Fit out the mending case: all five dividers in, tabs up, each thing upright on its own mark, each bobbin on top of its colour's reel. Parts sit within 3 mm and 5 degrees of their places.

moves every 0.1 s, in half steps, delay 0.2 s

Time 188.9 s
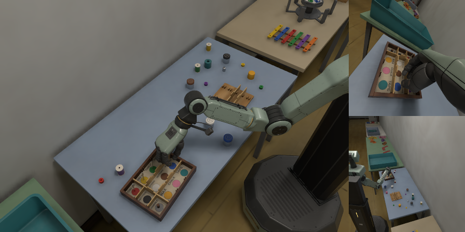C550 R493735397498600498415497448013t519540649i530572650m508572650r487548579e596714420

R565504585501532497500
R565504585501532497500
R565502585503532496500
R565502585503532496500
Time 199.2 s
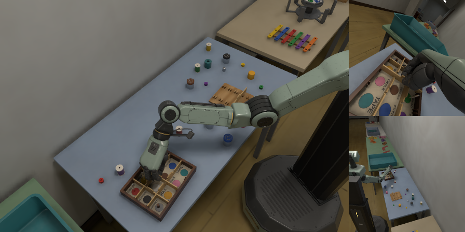C550 R477740378500600494446494416000t520547648i530565649m508565649r487551567e574694416

hold
hold
hold
Rt501516494m500493497
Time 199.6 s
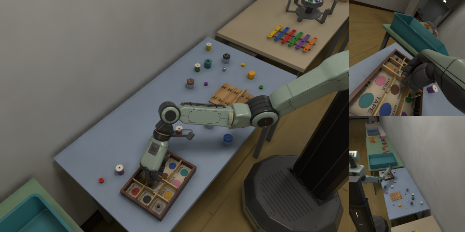C550 R477740378500600494446494416000t520547648i530565649m508565649r487551567e574694416

hold
R502506499501500502500
R502510499502500503500
R503510498
R502510499
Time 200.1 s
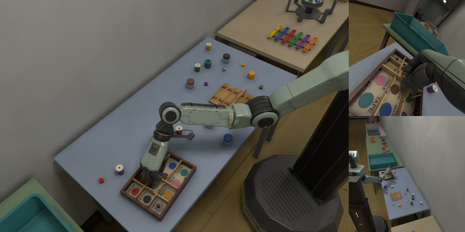C550 R477741378498600494446494416000t519547648i530565649m509565649r487551567e575695416

R502510499
R502508499
hold
hold
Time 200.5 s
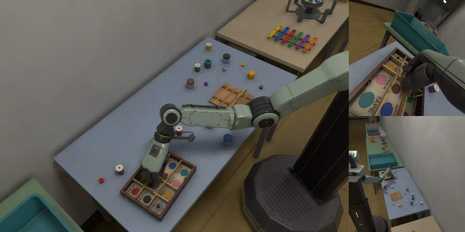C550 R477743378498600494446494416000t519547648i530565649m509565649r487551567e576696416

Rt501512496i499493498m499495498
Rt500504499i500498499m500498499
Rt500499500i500501500m500501500
hold
Rt500499500i500501500m500501500
R500498500i500501500m500501500
R500490500t500497500i500503500m500503500
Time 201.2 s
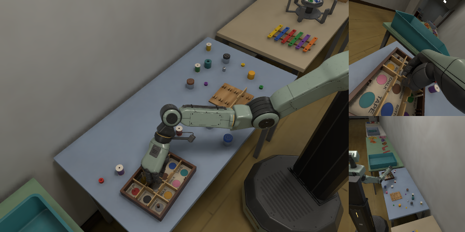C550 R477743377498600494446494416003t519545648i531567650m509567650r487551567e576696416

R500478500t500496500i500503500m500503500
R502466503m500503500r500499501
R509460511500504500500i500502500m500503500r500498506
R526472531502514499500r500497508
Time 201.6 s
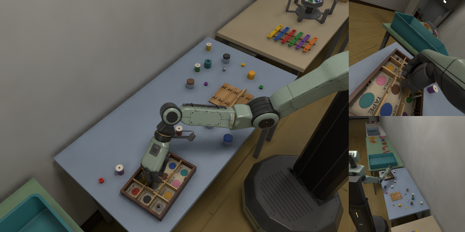C550 R477739378498600494446494416009t519542648i531570650m509570650r487551568e576695416

R546490550501522497500t500499500r500498508
R557498562501528497500i500501500r500499506
R564500570501532497500r500500504
R567502575501534497500
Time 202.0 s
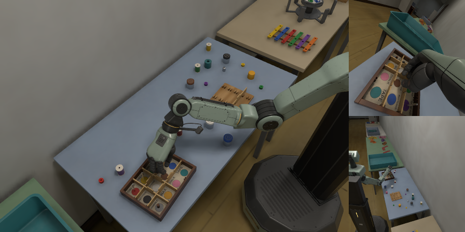C550 R486735388498600495434495425012t519541648i531571650m509572650r487548577e585705419

R570502578501534497500
R570502578501534497500r500500501
R569502579501534497500
R571502579502536495500
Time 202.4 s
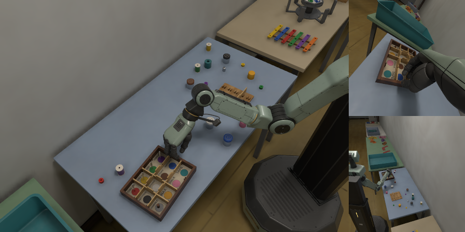C550 R501735404497600496417495445012t519541648i531572650m509572650r487548579e602717424

R571502579502536495500
R571504579503536496500
R571504579503536496500
R571502579503534496500
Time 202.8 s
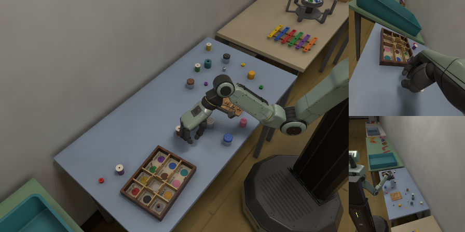C550 R516735422498600496405497469012t519541648i531572650m509572650r487548580e617724427

R570502580501534497500
R570502580501536497500
R571502579503536496500
R571502579503536496500
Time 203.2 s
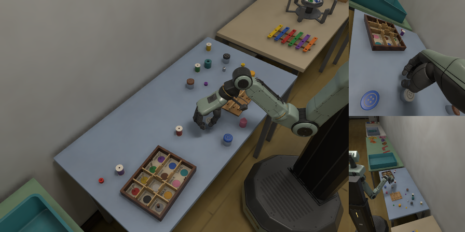C550 R534736441498600497400498499012t519541648i531572650m509572650r487548580e631728428

R571502579503536498500
R570502580503536498500
R570502580503536496500
R571502579503536496500
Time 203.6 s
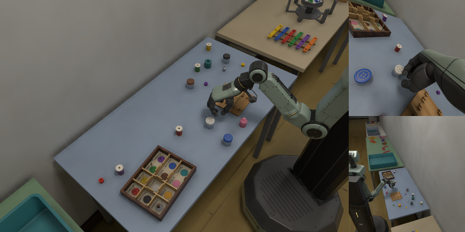C550 R547736457498600498403499523012t519541648i531572650m509572650r487548580e642730426

R571502579501536497500
R568502577502534499500
R563502573503532498500
R554502560503526496500
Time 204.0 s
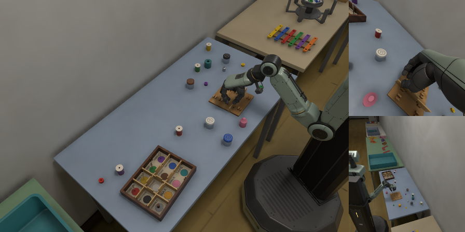C550 R564736476498600499413499550012t519541648i531572650m509572650r487548580e648730424

R538502543503520496500
R522502527502512499500
R509500511502504499500
hold
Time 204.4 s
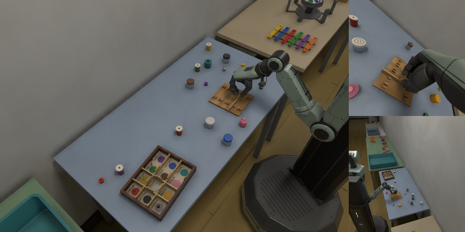C550 R571736484499600499420500560012t519541648i531572650m509572650r487548580e650730423

R500500500
hold
hold
R497516499500502500500
R496530500
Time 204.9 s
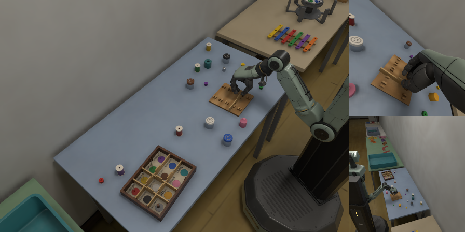C550 R572736484500600500420500560012t519541648i531572650m509572650r487548580e650730424

R496526500
R498514501
R500510500
R500508500
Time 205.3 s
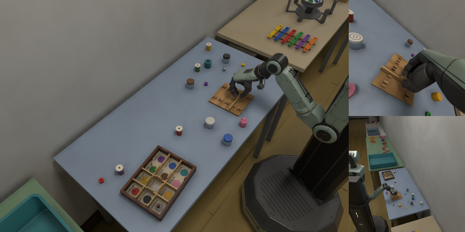C550 R571741484500600500421500561012t519541648i531572650m509572650r487548580e652730422

hold
hold
hold
Rt500502500i500497500m500497500
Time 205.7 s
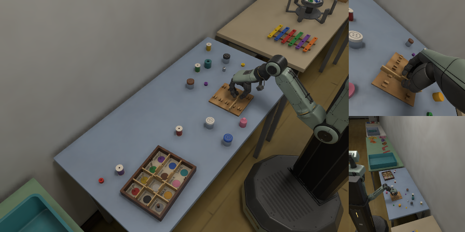C550 R571742484500600500421500561012t519541648i531572650m509572650r487548580e653730421

Rt500503500i500496500m500495500
Ri500496500
Rt500503501i500495500m500495500
Rt500503501i500495500m500495500
Rt500503500i500495500m500495500
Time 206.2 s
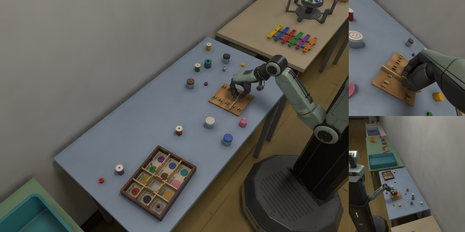C550 R571742484500600500421500561005t519544648i531568650m509567650r487548580e653730421

Rt500502500i500499500m500499500
Rt501509497i499498499m499497498r500500498
Rt502516494i498495497m499494496r500500496
Rt502520492i498492496m499492495
